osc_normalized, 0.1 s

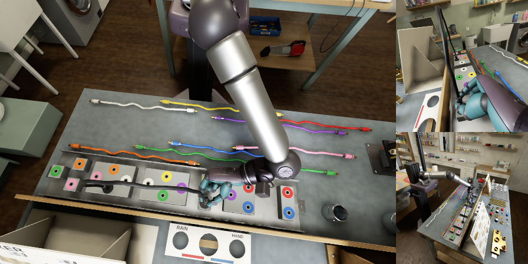R 706 97 947, 65 -31 -69, -43 -90 0, 3, tips 15 34 124, 17 59 125, 7 45 63, -10 43 55, -22 42 50. Base. Camera 747 74 1506, -41 -4 -91, -12 99 1

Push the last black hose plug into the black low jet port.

[0.000, 0.002, -0.015, 0.000, 0.000, 0.000, 1.00, 0.000, 0.000, 0.000, 0.000, 0.000, 0.000, 0.000, 0.000, 0.000, 0.000, 0.000, 0.000, 0.000, 0.000, 0.000, 0.000, 0.000, 0.000]
